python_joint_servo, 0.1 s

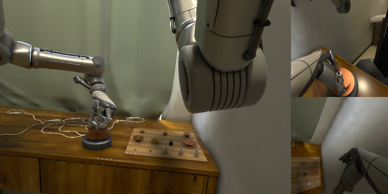R joints 34 -9 -32 113 -15 -115 35, 562 13 370, 0 0 -100, 100 0 0, 104, tips 9 -10 133, 25 112 135, 7 113 135, -11 113 131. L joints 3 47 -20 100 88 -79 -53, 390 327 70, -35 -12 -93, -26 97 -3, 10, tips 17 -32 122, 18 -68 124, 7 -48 68, -11 -47 61. Torso joints 887. Camera 26 -244 323, 72 67 -18, 69 -73 7
right.servo_j([0.588, -0.162, -0.567, 1.973, -0.256, -2.014, 0.618])
right.gripper.move(0.104)
right.move_thumb(0.009, -0.010, 0.133)
right.move_index(0.025, 0.112, 0.135)
right.move_middle(0.007, 0.113, 0.135)
right.move_ring(-0.011, 0.113, 0.131)
left.servo_j([0.049, 0.816, -0.342, 1.739, 1.536, -1.376, -0.927])
left.gripper.move(0.010)
left.move_thumb(0.017, -0.032, 0.122)
left.move_index(0.018, -0.068, 0.124)
left.move_middle(0.007, -0.048, 0.068)
left.move_ring(-0.011, -0.047, 0.061)
torso.move(0.887)

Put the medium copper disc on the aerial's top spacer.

left.gripper.move(0.014)
left.move_thumb(0.017, -0.030, 0.122)
left.move_index(0.017, -0.071, 0.124)
left.move_middle(0.007, -0.048, 0.074)
left.move_ring(-0.011, -0.046, 0.067)
